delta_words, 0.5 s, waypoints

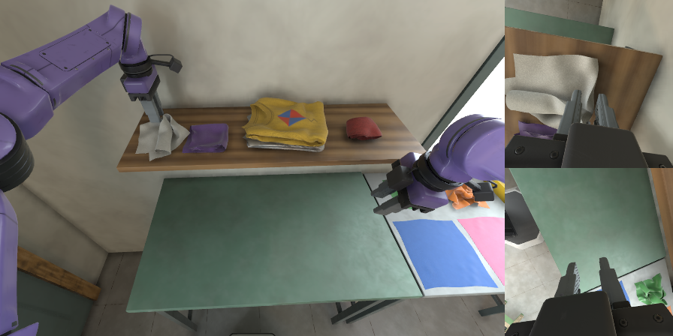R 281 407 267, -18 96 20, 14 -17 97, 30. L -271 360 527, -1 100 3, -3 -3 100, 22. Base. Head 0 48. Camera 753, 0 74 67, 100 0 0

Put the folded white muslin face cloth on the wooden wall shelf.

R near 1 L left 8 up 33 near 43 tipaway 3 cw 1 tipright 2 open 8 B500500500
